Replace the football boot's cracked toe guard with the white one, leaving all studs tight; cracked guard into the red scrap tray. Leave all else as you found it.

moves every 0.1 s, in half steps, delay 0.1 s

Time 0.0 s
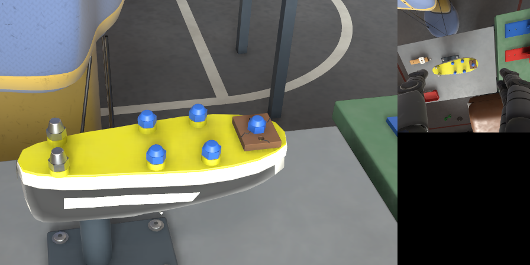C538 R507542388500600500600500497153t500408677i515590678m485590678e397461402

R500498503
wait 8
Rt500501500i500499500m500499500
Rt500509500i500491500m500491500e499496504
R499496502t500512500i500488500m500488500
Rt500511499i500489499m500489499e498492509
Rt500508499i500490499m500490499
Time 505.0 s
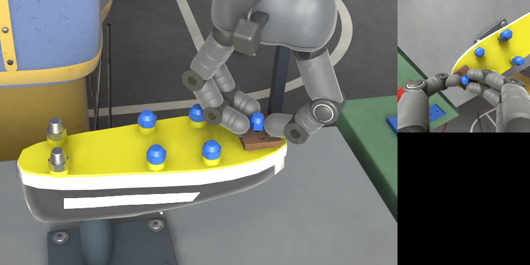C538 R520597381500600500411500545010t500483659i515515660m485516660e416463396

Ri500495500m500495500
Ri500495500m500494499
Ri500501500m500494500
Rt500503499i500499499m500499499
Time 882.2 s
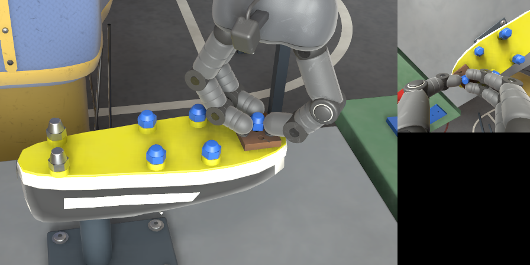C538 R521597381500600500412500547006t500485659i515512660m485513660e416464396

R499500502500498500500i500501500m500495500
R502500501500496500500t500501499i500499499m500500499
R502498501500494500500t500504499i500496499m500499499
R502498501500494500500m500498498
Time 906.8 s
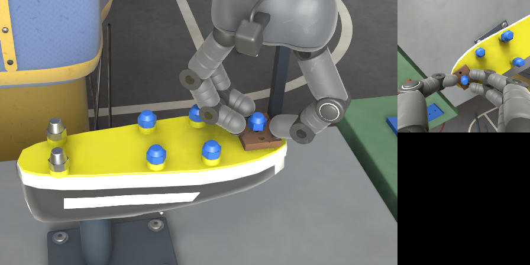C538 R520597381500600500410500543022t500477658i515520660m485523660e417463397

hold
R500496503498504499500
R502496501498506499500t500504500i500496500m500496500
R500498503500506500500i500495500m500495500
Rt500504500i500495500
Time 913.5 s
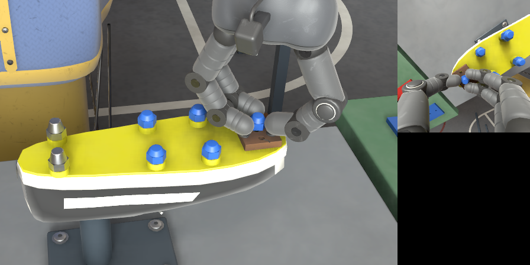C538 R521597381500600500410500543009t500482658i515513660m485514660e417464396

Rt500496500i500509500m500508500
Ri500506500m500506500
hold
hold
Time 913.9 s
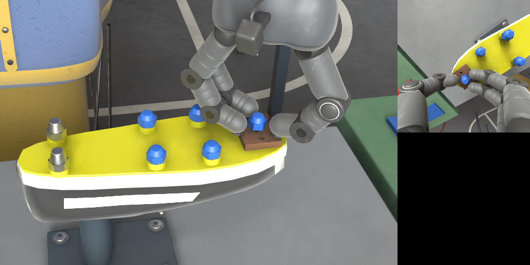C538 R521597381500600500410500543020t500478658i515521660m485521661e417464396

hold
R499498502
R499498502500504500500t500505501i500496500m500495500
Rt500506501i500495500m500494500
Rt500505500i500495500
R499496502t500504500i500495500m500494500
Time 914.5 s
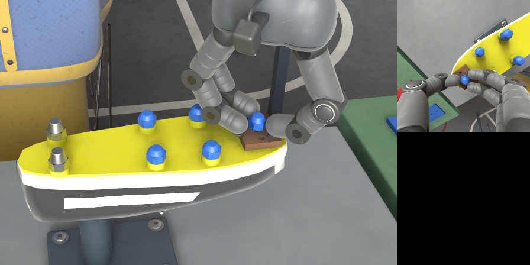C538 R521597381500600500411500545012t500483659i515517660m485517661e416464396

Rt500503500i500495500m500494500
Rt500498500i500495500m500494500
Ri500495500m500494499
Rt500498499i500495500m500494499
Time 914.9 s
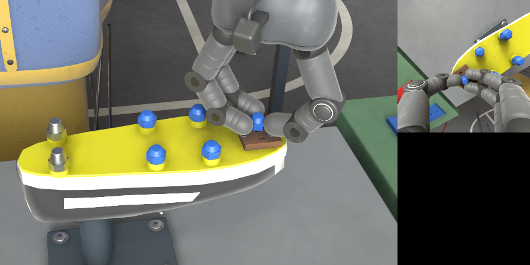C538 R520597381500600500411500545006t500483659i515512660m485512661e416464396

Rt500503499i500499499m500498498
R502498501500498500500t500505498i500499498m500497497
R502498501500496500500t500506497i500498497m500496496
R502498501t500504498i500498499m500496498
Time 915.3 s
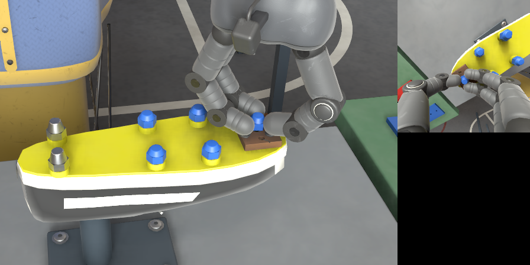C538 R520597381500600500410500543004t500484658i515510660m485511660e416464396

Rt500501500i500499500m500499500
Rt500498501i500501501m500501501
Rt500496500i500502500m500502500
Rt500495500i500504500m500503500
Rt500495500i500505500m500504500
Rt500495500i500510500m500510499
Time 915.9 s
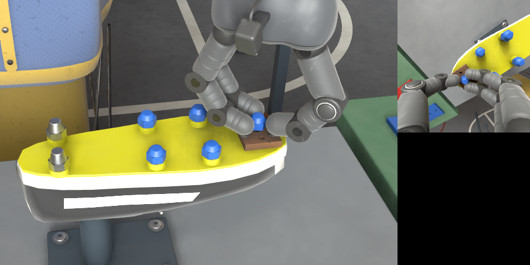C538 R521597381500600500410500543011t500480659i515513660m485513661e416464396

Rt500498500i500508500m500510499
Ri500505500m500506499
Rt500501500i500501500m500501500
hold
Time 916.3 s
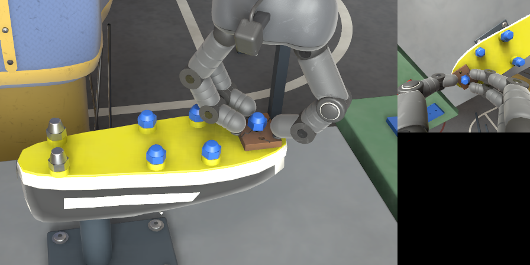C538 R521597381500600500410500543022t500477659i515521660m485522660e416464396

Rm500498500
Rm500499500
R499498502499504502500t500505500i500496500m500496500
Ri500495500m500495500
Ri500495500m500495500
Rt500503500i500495500m500495500
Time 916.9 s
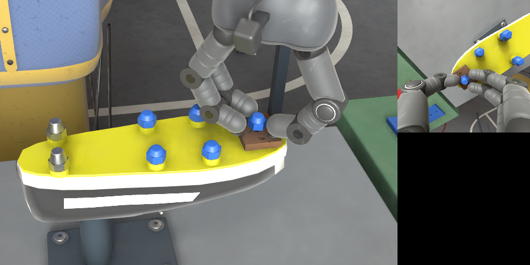C538 R520597380500600500411500545015t500481659i515518660m485518660e417464396

Rt500503500i500495500m500495500
Rt500503500i500495500m500495500
Rt500499500i500495500m500495500
Ri500495500m500494500
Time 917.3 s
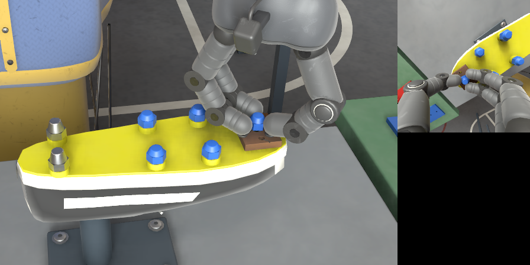C538 R520597380500600500411500545007t500484659i515512660m485513661e417464396

Ri500500499m500494499
R500500503498498499500t500503498i500500499m500499498
R502500501498496499500t500505497i500499498m500498497
R502498501500496500500t500504498i500498499m500498498
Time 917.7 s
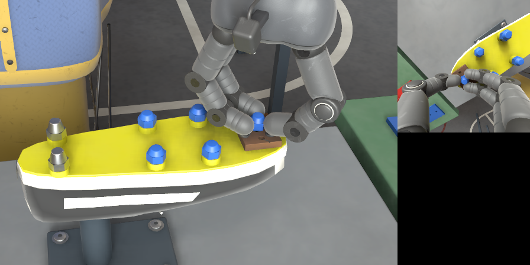C538 R520597381500600499410500544005t500483658i515510660m485511660e417463397

Rt500501500i500499500m500499500
Rt500497501i500501500m500500501
Rt500496501i500502500m500501501
Rt500495500i500504500m500503500
Rt500495500i500505500m500504500
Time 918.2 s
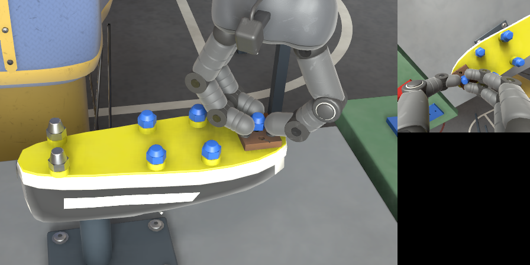C538 R520597381500600500410500543008t500481659i515512660m485512661e417463397

Rt500496500i500509500m500511499
Rt500499500i500507500m500510499
Rm500505499
hold
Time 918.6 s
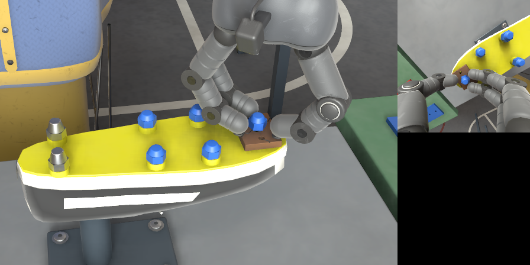C538 R521597381500600500410500543020t500477659i515519660m485521660e417463397

Rm500498500
hold
R499498502500502500500
R499498502500506500500t500505500i500496500m500496500
R500498503i500495500m500495500
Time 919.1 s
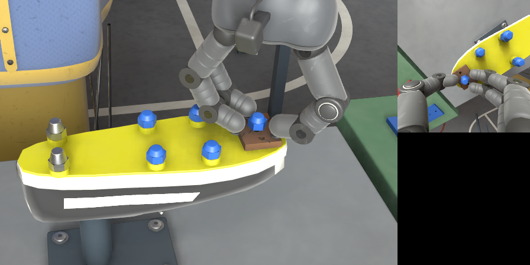C538 R520597380500600500410500544020t500478659i515521660m485520660e417463397

Rm500495500
Rt500503500i500495500m500495500
Rt500503500i500495500m500495500
Rt500503500i500495500m500495500
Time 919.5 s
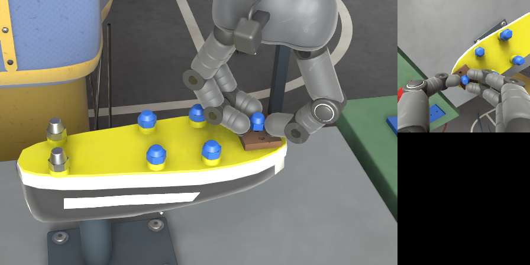C538 R521597381500600500411500545009t500483659i515515660m485514660e417464396

Rt500499500i500495500m500495500
Ri500499500m500495500
Rt500500499m500499499
R499498502500498500500t500503498i500499499
R499498502500496500500t500505498i500497499m500498498
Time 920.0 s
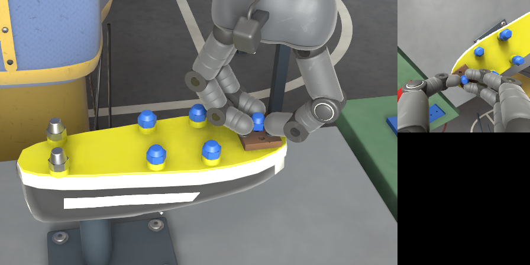C538 R520597381500600500411500545006t500483659i515512660m485511661e417464396

R500498503500496500500t500503499i500498499m500498499
Rt500501500i500499500m500499500
R499498502t500498500i500502500m500501500
Rt500496500i500503500m500502500
Rt500495500i500505500m500504500
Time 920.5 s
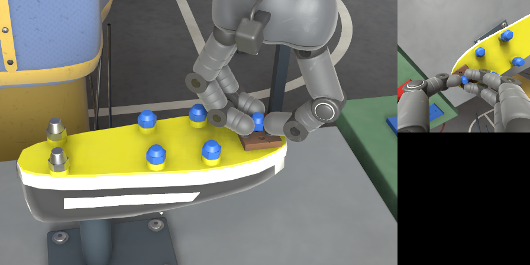C538 R520597381500600500410500543006t500483659i515512660m485512660e417463396

Rt500495500i500505500m500505500
Ri500507500m500509500
Rm500506500
hold
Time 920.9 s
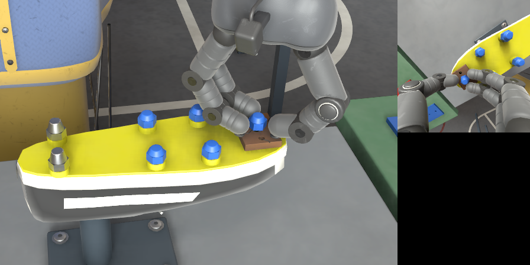C538 R520597381500600500410500543018t500478658i515518660m485519660e417463396

hold
hold
R500498503500502500500
R502498501500504500500t500506500i500496500m500495500
R502498501500504500500i500495500
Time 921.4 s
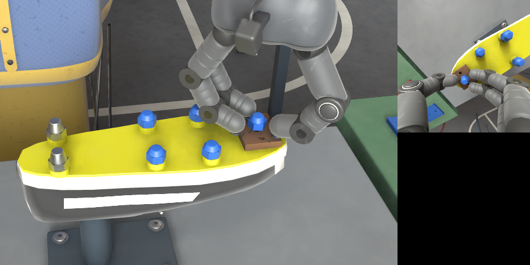C538 R520597381500600500410500544021t500478658i515520660m485521660e417464396

R500498503t500506500i500495500m500495500
Rt500504500i500495500m500495500
Ri500495500m500495500
Rt500498500i500495500m500495500
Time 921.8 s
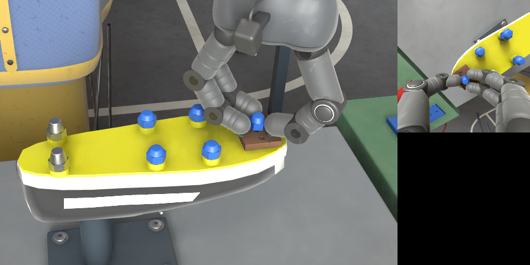C538 R521597381500600500411500545009t500484659i515515660m485515660e417464396

Ri500495500m500494500
Ri500500499m500494500
Rt500502499i500499499m500499498
R502498501500498500500t500505498i500498498m500498497
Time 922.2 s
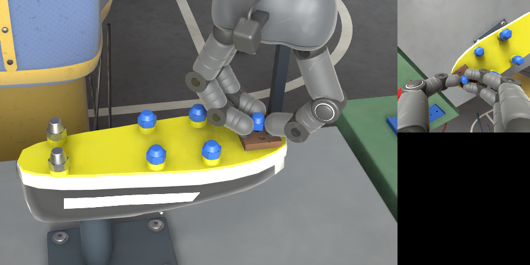C538 R520597381500600500411500545006t500482659i515511660m485510661e417464396

R502498501500496500500t500506497i500496498m500497497
R502498501500496500500t500503499i500498499m500498499
Rt500499500i500499500m500499500
Rt500497500i500501500m500501500
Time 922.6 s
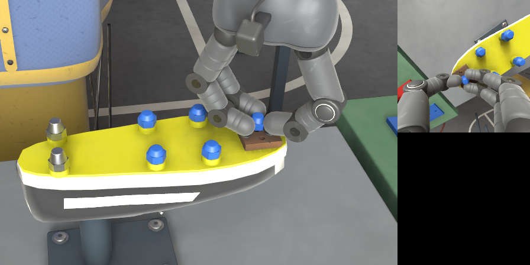C538 R521597381500600500410500543004t500485658i515511660m485511660e417464396

Rt500496500i500503500m500502500
Rt500496500i500504500m500503500
Rt500495500i500505500m500504500
Ri500508500m500510500
Ri500506500m500510499
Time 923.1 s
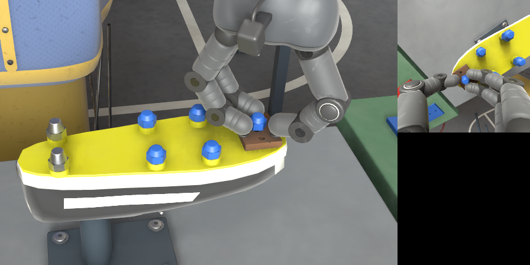C538 R521597381500600500410500543013t500480658i515515660m485514660e417464396

Rm500505499
Rt500500501i500501500
Rm500498500
hold
R498498503498502499500
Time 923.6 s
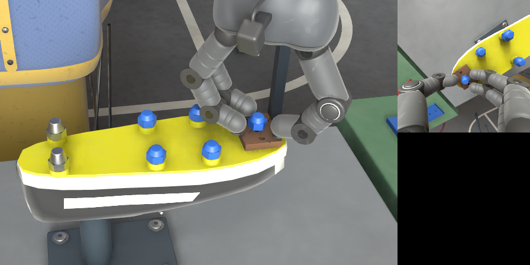C538 R521597381500600500410500543021t500478659i515521660m485521660e417464396

R498498503498504499500t500504500i500496500m500497500
Rt500505500i500495500m500496500
R499496502i500495500m500496500
Rt500504500i500495500m500496500
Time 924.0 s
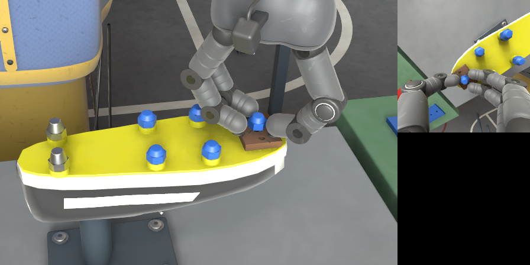C538 R520597381500600499410501545014t500481659i515517660m485518660e416464396

Rt500503500i500495500m500496500
Rt500500499i500495500m500496500
Rt500498499i500495500m500495500
Rt500498500i500495500m500495500
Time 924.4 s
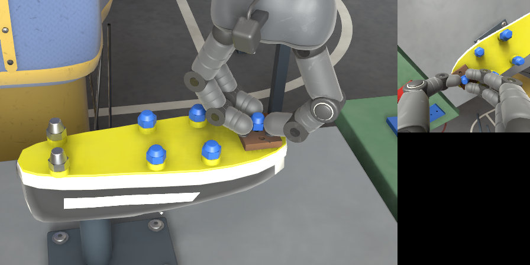C538 R520597381500600499410500544007t500483658i515511660m485513660e416464396

Ri500499500m500495500
R502498501500498500500i500501500m500495500
Rt500502499i500499499m500499499
R502498501500496500500t500503498i500497498
Rt500501499i500500499m500502499
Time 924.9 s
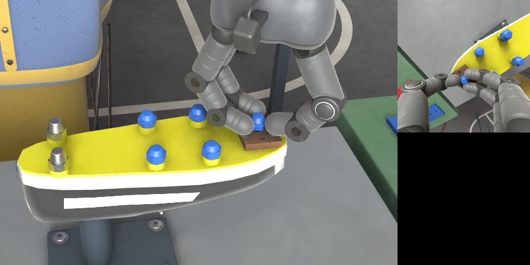C538 R520597381500600500410500544006t500482659i515511660m485510661e416464396

Rt500498500i500506499m500506499
Rt500495501i500510500m500509500
Ri500510500m500509500
Ri500506501
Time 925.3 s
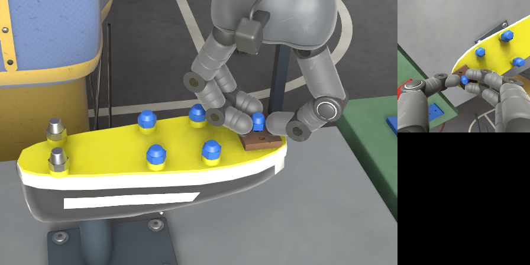C538 R521597381500600500409501542012t500481658i515515659m485516660e416463396

Rm500502500
hold
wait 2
R499500502500504500500
R500500503500508500500t500505500i500495500m500496500
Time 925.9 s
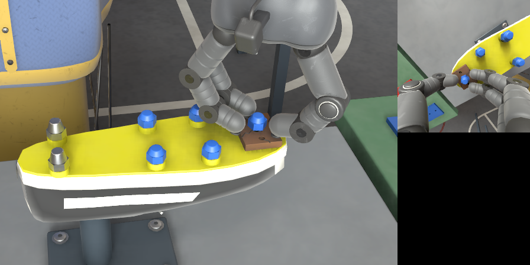C538 R520597381500600500410500543021t500478659i515521660m485521660e416464396

R500498503t500506500m500495500
Ri500495500m500495500
Rt500504500i500495500m500495500
Rt500503500i500495500m500495500
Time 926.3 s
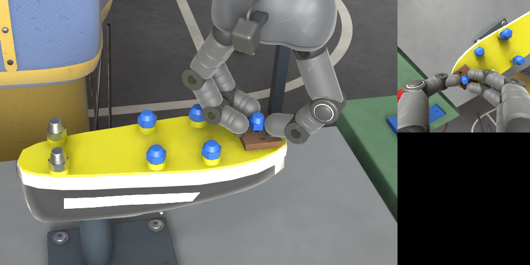C538 R521597381500600500411500546011t500483659i515516660m485517660e416464396

Rt500498500i500495500m500495500
Ri500495499m500495500
Ri500500499m500495500
Rt500501499i500499499m500500499
